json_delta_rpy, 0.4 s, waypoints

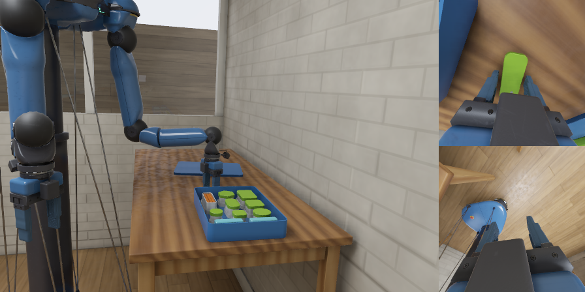R 325 -398 106, 0 0 -100, 0 -100 0, 62. L 442 310 13, 0 0 -100, -84 55 0, 56. Base. Camera 931 -890 434, -35 92 -18, 93 36 4

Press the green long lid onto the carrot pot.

{"right": {"position": {"x": 0.0, "y": -0.3, "z": -0.1}}, "left": {"position": {"x": 0.5, "y": 0.0, "z": 0.4}, "rotation": {"roll": -0.1, "pitch": 0.1, "yaw": 0.0}, "grip": 0.33}, "base": {"forward": -0.1, "left": -0.2, "turn_left": 0.0}}
